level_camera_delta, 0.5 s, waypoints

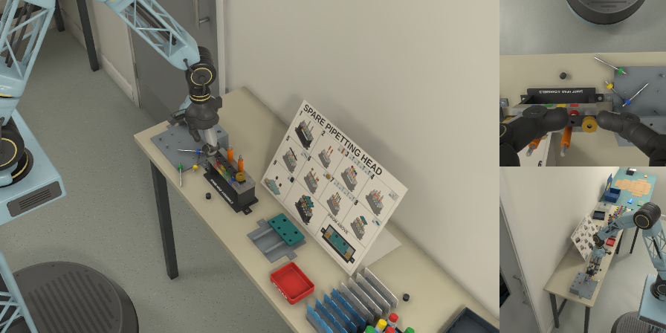R -134 1340 1360, -3 100 -3, -51 1 86, 32, tips 0 -29 158, 30 125 157, 0 26 160, -30 125 157. Base. Camera 1509, 0 72 69, 100 0 0

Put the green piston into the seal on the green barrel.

R472505520498424502499t500500500i500499500m500500500r500501500 B500500500
